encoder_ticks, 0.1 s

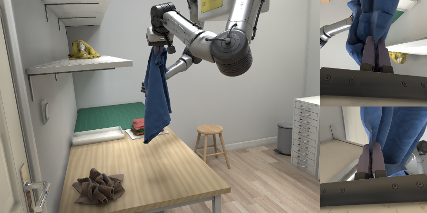R joints -13 35 -25 99 119 -36 -117, 348 -164 366, 43 88 -22, -89 38 -24, 3. L joints 27 29 -50 132 59 -78 -17, 329 3 567, 0 -69 -72, 100 0 1, 4. Torso joints 764. Base. Camera 592 1068 576, -23 -95 -22, -97 25 -6
1902,2447,1768,3176,3399,1636,714,3,2356,2374,1478,3551,2719,1162,1855,4,764,0,0,2048

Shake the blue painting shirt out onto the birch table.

1924,2539,1723,3229,3358,1674,853,0,2357,2373,1475,3547,2719,1158,1856,1,764,0,0,2048
